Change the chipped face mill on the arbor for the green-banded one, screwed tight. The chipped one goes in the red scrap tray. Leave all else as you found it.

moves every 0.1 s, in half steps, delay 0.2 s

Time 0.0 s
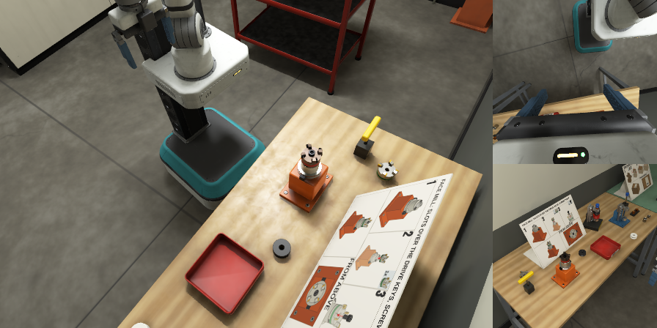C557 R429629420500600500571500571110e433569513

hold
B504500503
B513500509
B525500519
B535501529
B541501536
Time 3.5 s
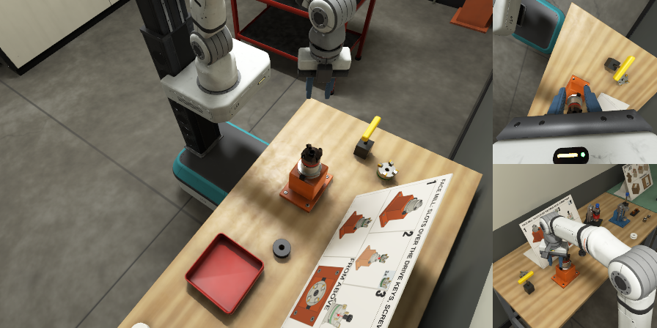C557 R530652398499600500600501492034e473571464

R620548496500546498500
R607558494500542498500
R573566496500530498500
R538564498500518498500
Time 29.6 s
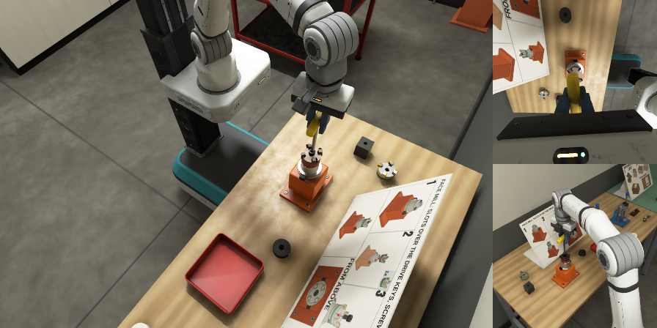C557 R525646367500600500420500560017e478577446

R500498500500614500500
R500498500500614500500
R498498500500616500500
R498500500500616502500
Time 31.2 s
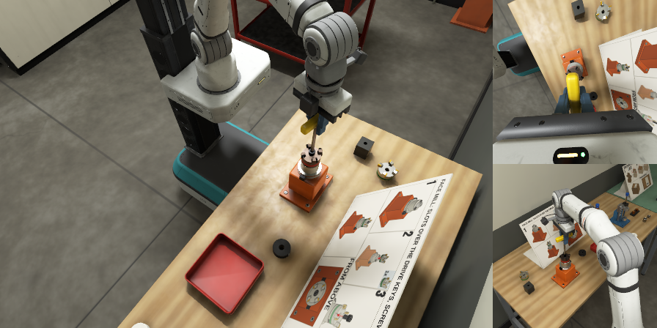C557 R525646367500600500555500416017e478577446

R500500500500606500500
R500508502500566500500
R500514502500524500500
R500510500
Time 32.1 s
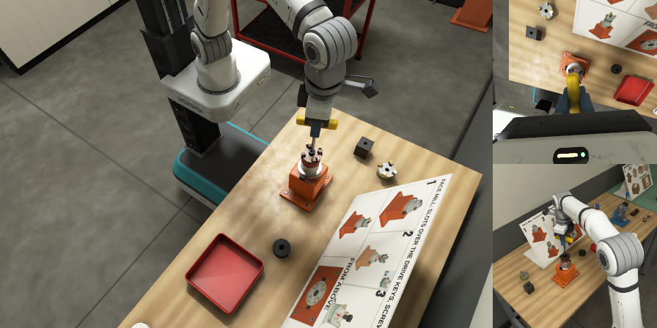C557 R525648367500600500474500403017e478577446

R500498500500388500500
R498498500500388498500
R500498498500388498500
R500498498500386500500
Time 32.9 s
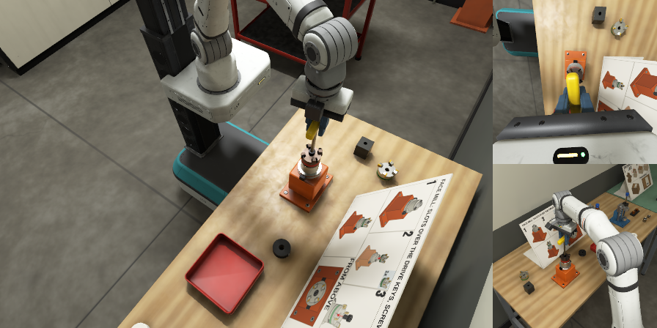C557 R525648367500600501587500451017e478577446

R500498498500386500500
R502498498500388500500
R500498500498388498500
R500500500498386498500
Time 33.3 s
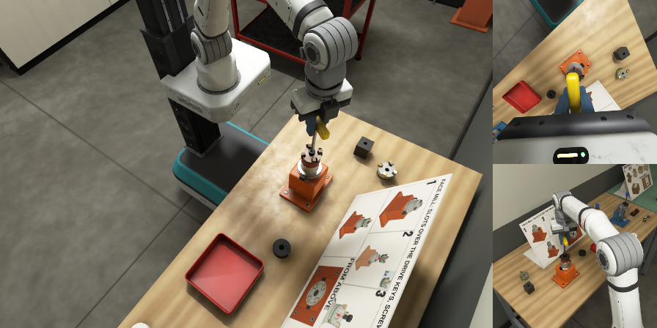C557 R525648367500600501590500545017e478577446

R502500500498386498500
R502500500500386500500
R502500500500386498500
R500500500500386498500
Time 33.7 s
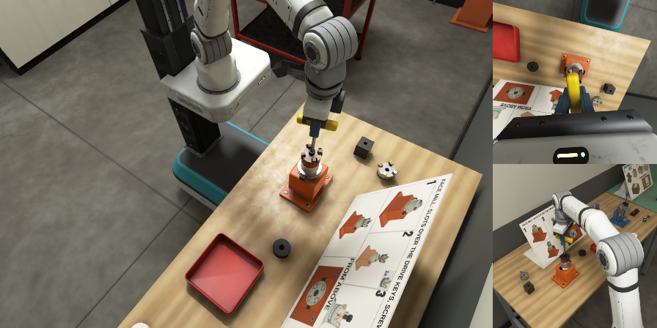C557 R525648367500600500525500597017e478577446

R500500500500386498500
R502500500500386498500
R500500500500388498500
R500500500500388498500
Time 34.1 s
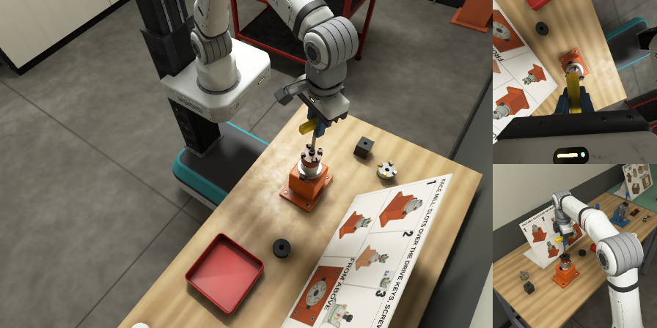C557 R525648367500600500442500582017e478577446

R500500502500386498500
R500498502500394500500
R500498500500434500500
hold
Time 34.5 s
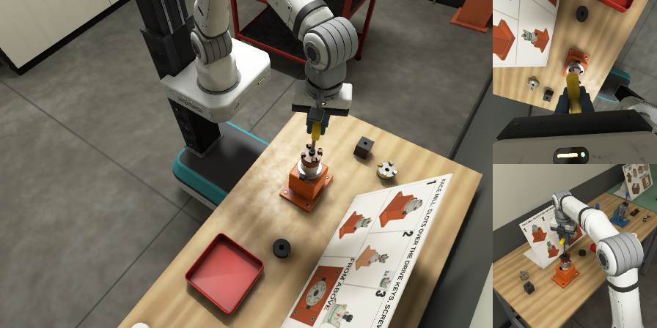C557 R525648367500600500402500520017e478577446

hold
R500498500500500500500
R500494502
R502474502
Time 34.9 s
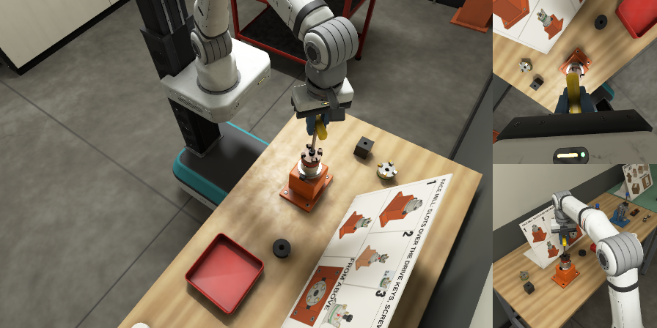C557 R525648367500600500402500481017e478577446

R508454506500502500500
R526468517500506500500
R547498528500510500500
R568532540500512500500
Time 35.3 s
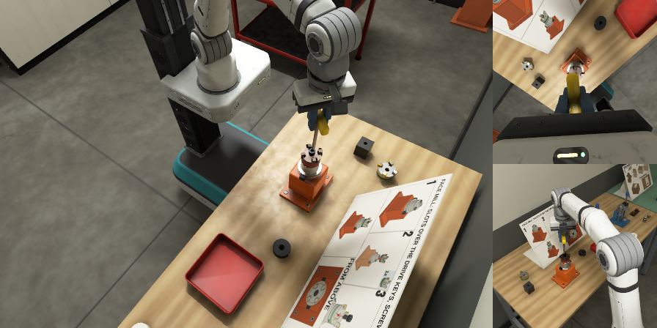C557 R525644367500600500402500481017e478577447

R580554548500512500500
R586564553500512500500
R586564553500512498500
R586562554500512498500
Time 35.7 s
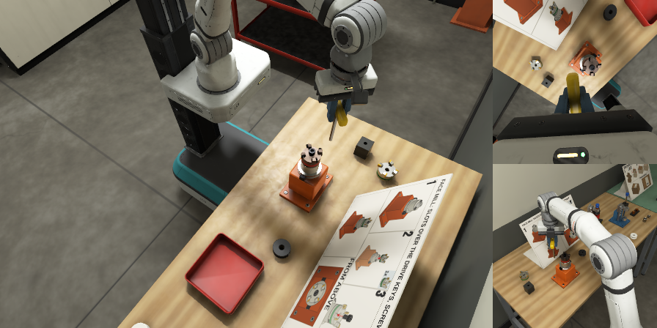C557 R539648376499600500401499489017e483578448

R586560556500512498500
R584564555500512500500
R576566548500510500500
R553570533500508498500
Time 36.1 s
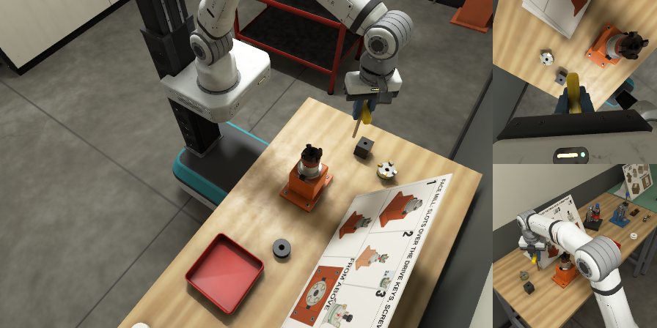C557 R558662388500600500400500498017e493581449

R526566517
R508540506502502498500
R502514502
hold
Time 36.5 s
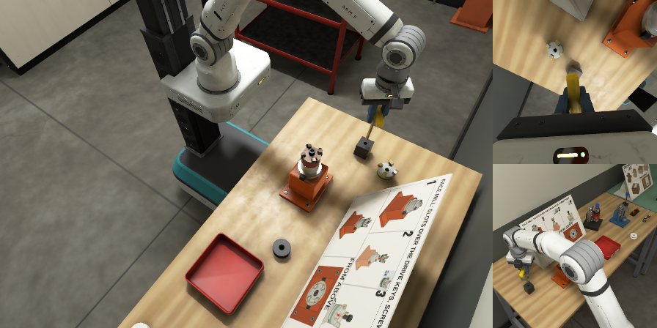C557 R570675395500600500400500504017e502586448

R498500498
hold
hold
hold
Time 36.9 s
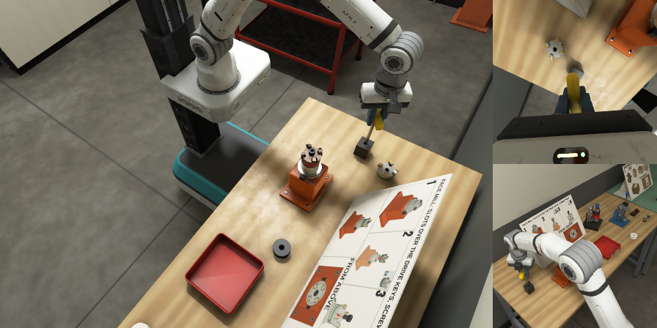C557 R571679395501600500400501505017e502586447

R500502500
R498508500
R498510500
R500510500
R500508500
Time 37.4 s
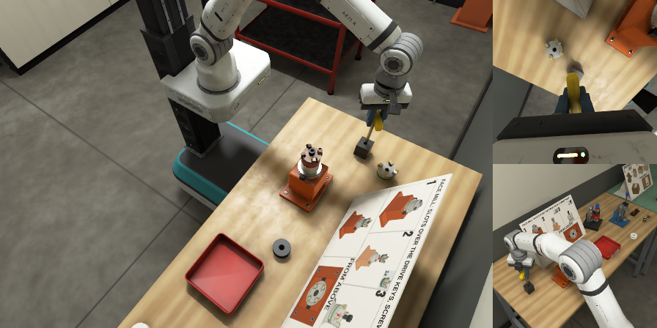C557 R571680395500600500400500505017e502586447

R500508500
hold
R500502500
hold
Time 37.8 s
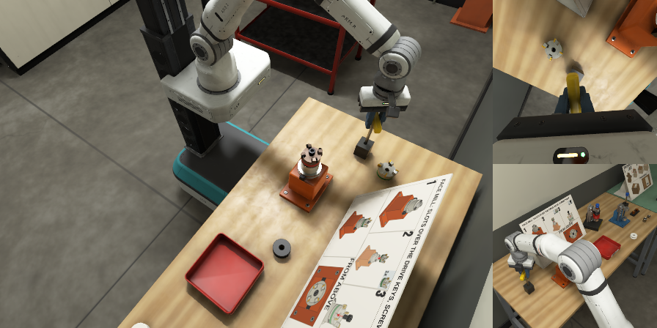C557 R571682395500600500400500505017e503587447

hold
R498524500
R498548500
R502550500
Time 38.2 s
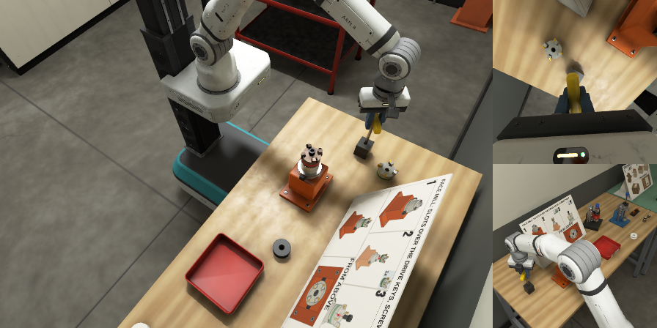C557 R571683395500600500400500505017e503587446

R500536500500500500515
R498518502
R500504500
hold
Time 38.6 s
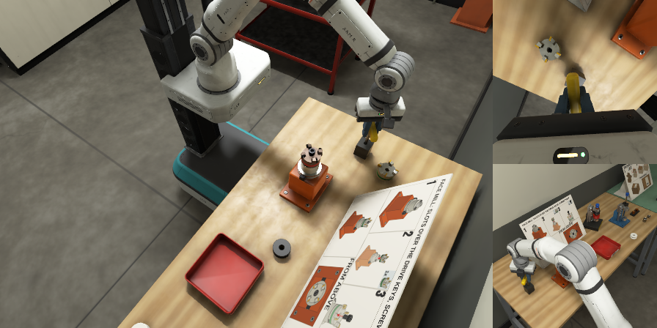C557 R571692395500600500400500505017e506589444

hold
hold
R500470500
R498440498500500500490
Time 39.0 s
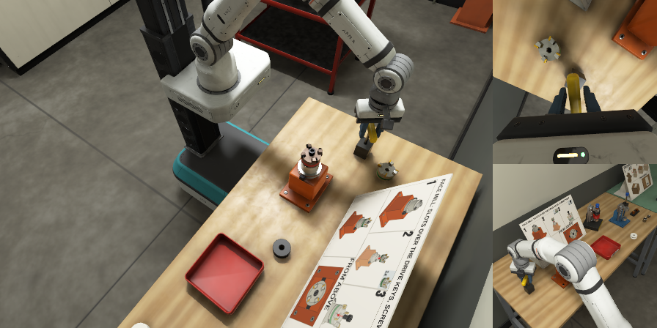C557 R571693395500600500400500505032e506590444

R488418494498504500500
R474414485500510500500
R445432467500514500500
R417454451500518502500
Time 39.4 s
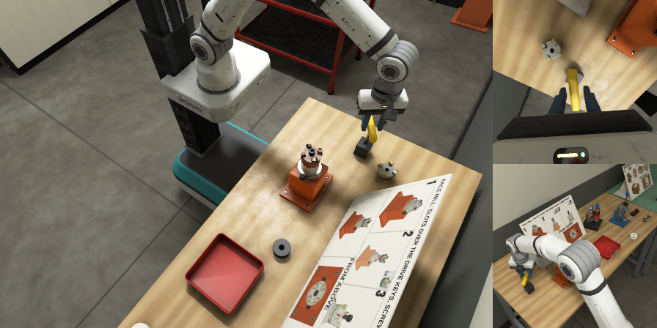C557 R570682395500600500400500506030e502586447

R405464443500518502500
R403464442500518500500
R403462442500518500500
R405458441500518500500
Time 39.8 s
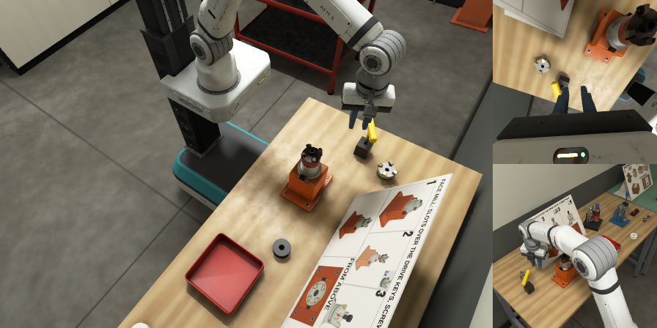C557 R554670385500600500402500518022e492581447

R412464444500518502500
R421476448500518502500
R444506461500514500500
R469534478498508500500
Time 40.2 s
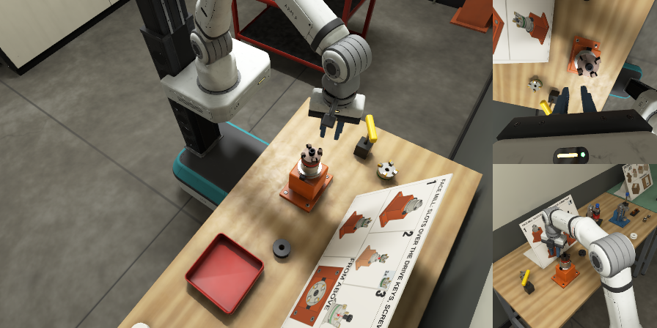C557 R533661373500600500405500532022e482578446

R486544491498504502500
R496536499500502502478
R500520500500500500500
hold
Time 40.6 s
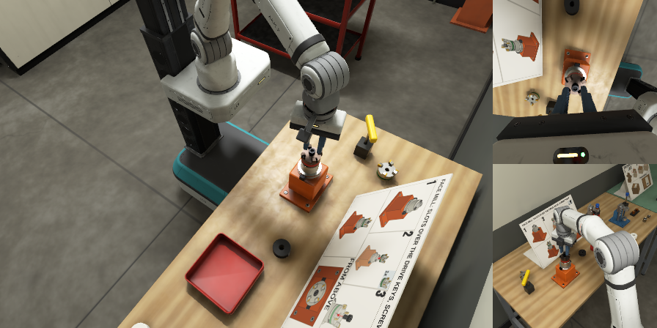C557 R525666367500600500408500539022e480579443

hold
hold
hold
hold
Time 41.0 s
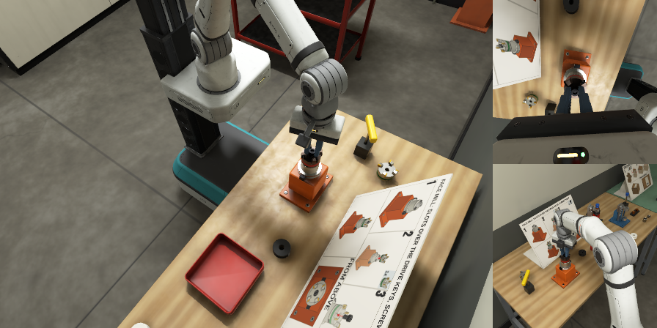C557 R525669367500600500408500539014e480579442

hold
R500474500
R498448498
R483444489
R465464473
R440508454
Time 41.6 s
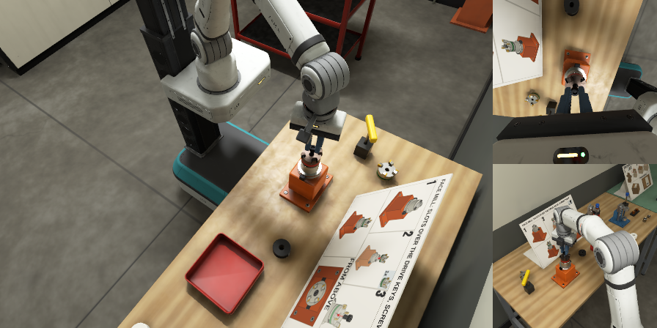C557 R524663367500600500408500539013e479578443

R421548442
R422582444
R432602452
R437612459
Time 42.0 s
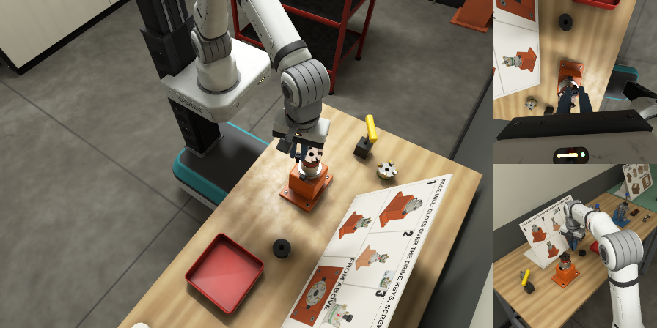C557 R512664358500600500408500539013e476580439

R440612460
R449614466
R464610475
R480590486
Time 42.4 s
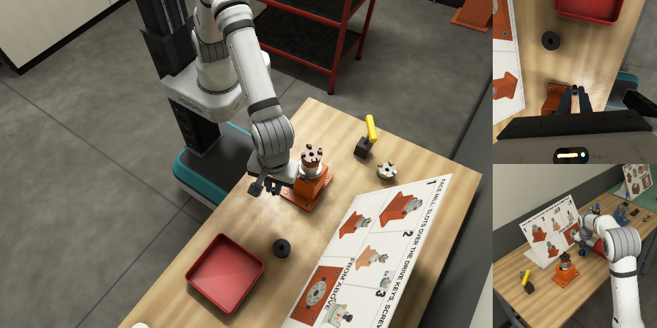C557 R500684350500600501408500539013e474586427

R493562495
R498534500
R500516502500500500515
hold
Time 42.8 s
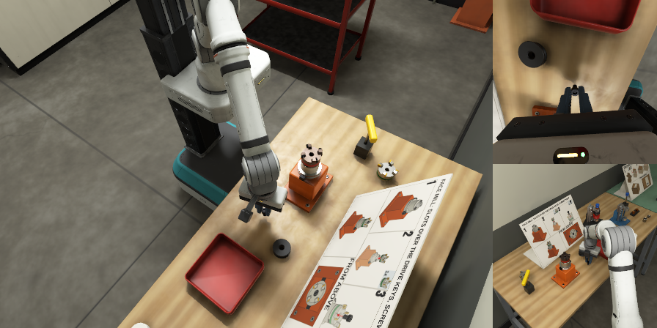C557 R493707345500600500408500539013e474594417

hold
hold
hold
hold
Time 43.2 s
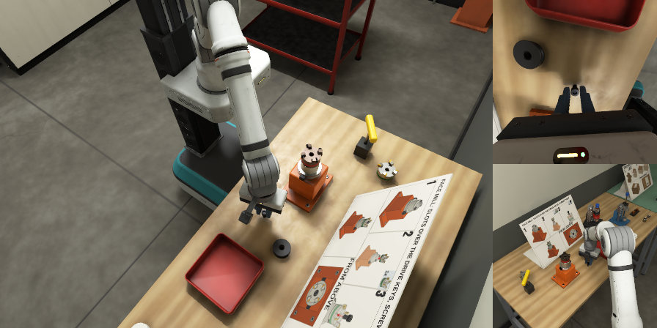C557 R493709345500600500408500538023e474594416

hold
hold
R500466500500502500534
R504432501500504500500
R517402511498508500500
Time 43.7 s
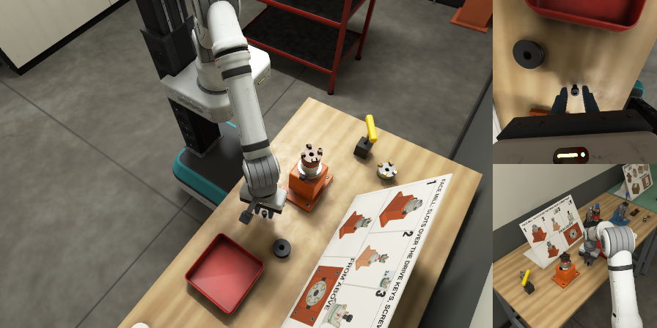C557 R493708345500600501408500539028e474594416

R533390519500510500500
R554392531500512500500
R571404542500514500500
R580412548502516500500
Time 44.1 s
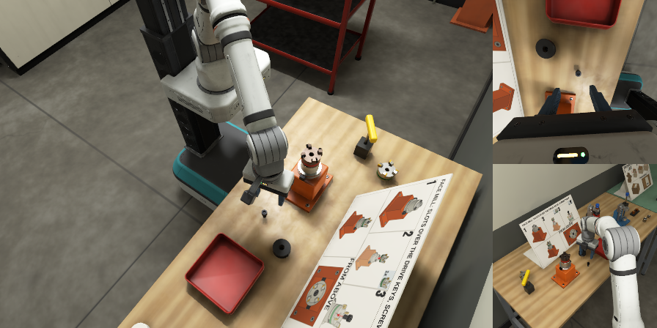C557 R498687348500600500410500544061e474587425

R582418553502516500500
R577434561500514500500
R569456562500512500500
R547500545502510500500
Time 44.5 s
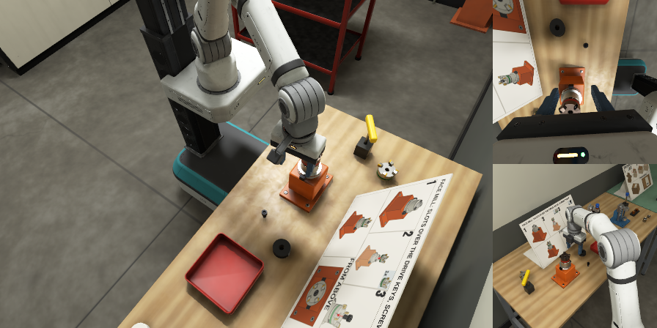C557 R516668359500600499416500555062e477581437

R524542525502506500500
R508564510
R503562503500500500460
R500538500500500500460
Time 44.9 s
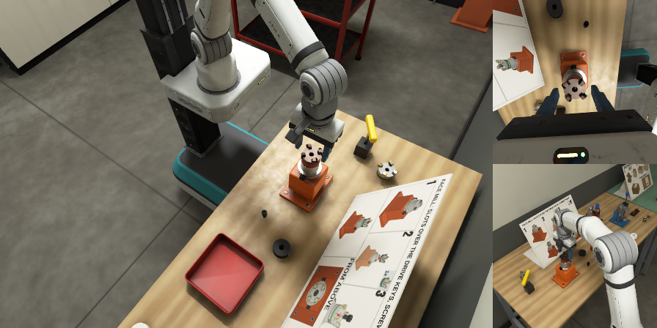C557 R524671367500600500420500560062e480579442

R500514500500500500460
R500500500500500498460
R500498500500500498490
R500498498500500500490
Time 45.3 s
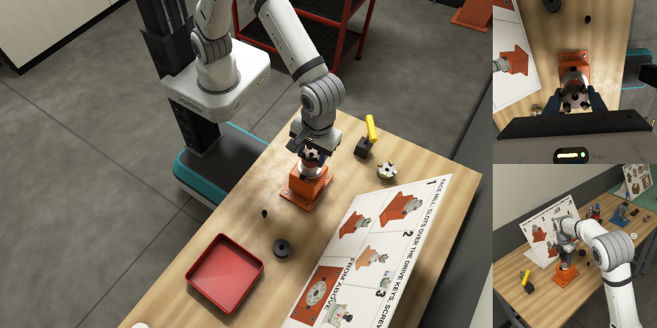C557 R525678368500600500420500560048e482581440

R500498498500500500490
R500498500
hold
hold
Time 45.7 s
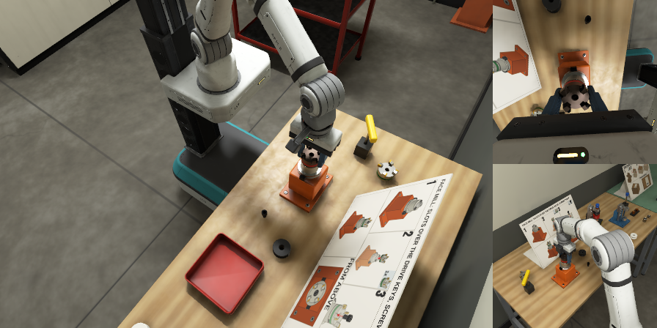C557 R525678367500600500420500560048e482581440

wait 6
R500472500
R498450498
R484442485500504500500
R470458468500510500500
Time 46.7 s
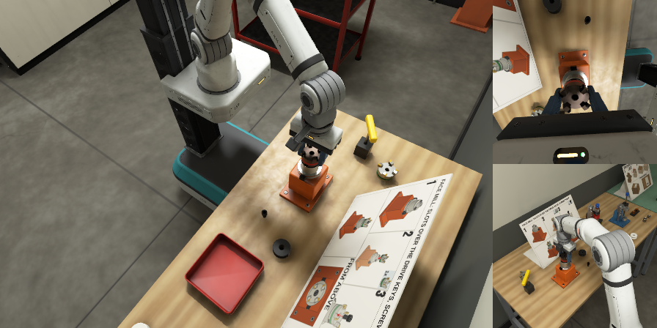C557 R525674367500600500420500560048e481580440

R448492444500512500500
R432526427500512500500
R424544419500512500500
R422546417500512500500
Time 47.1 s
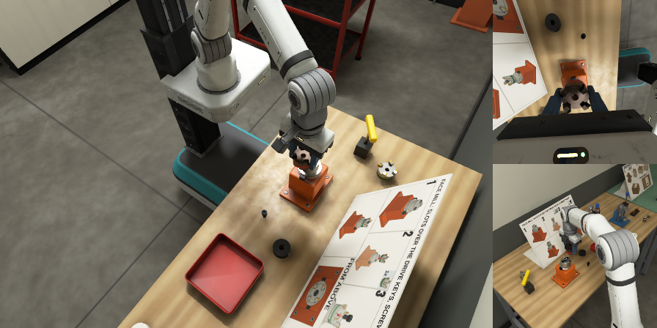C557 R516669358500600500424500565048e478580439

R420542416498512500500
R419538412498514500500
R417534412498514500500
R417530412498512500500
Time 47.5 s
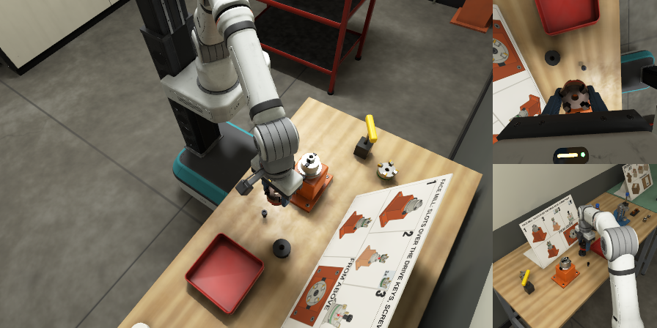C557 R499679340500600500431500572048e475588425

R416524410498512500500
R416522410500512500500
R419528414500512502500
R425540421498512502500
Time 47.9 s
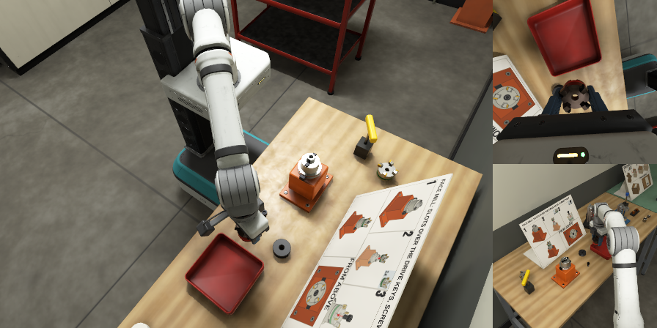C557 R481686320500600500438500579048e469599410

R449552446498510500500
R473556471
R492536490498502500500
R500514498
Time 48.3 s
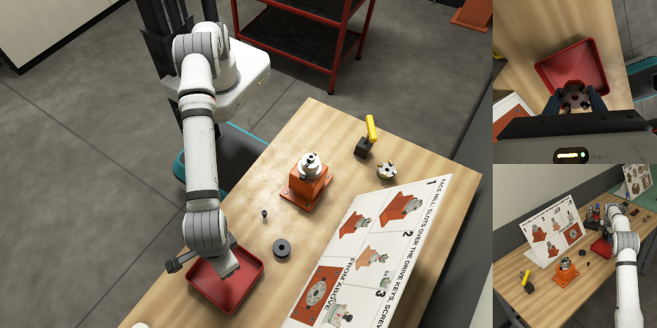C557 R467696306500600501445500583048e462615397

hold
hold
hold
R500520500
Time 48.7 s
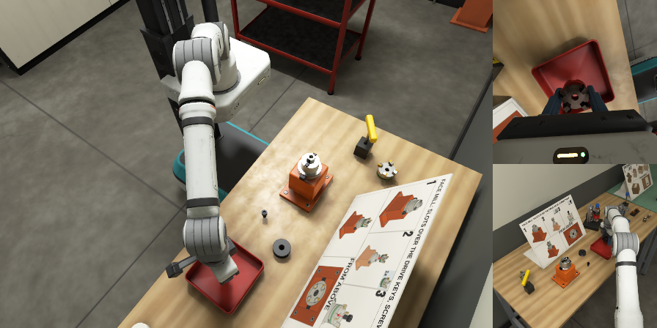C557 R466700305500600500445500584048e462618395

R500542500
R500552500
R500544502
R498532502
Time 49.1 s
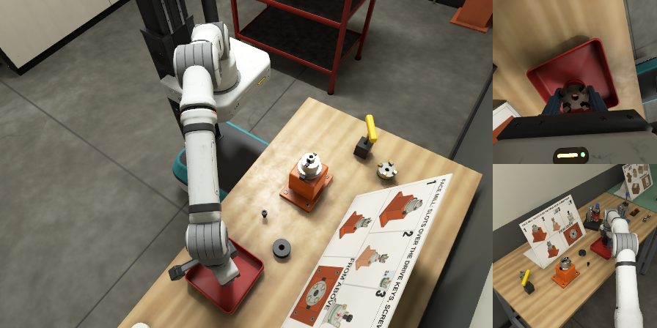C557 R466705305500600500445500584048e462619394

R498524502500500500510
R500512500
hold
R500502500
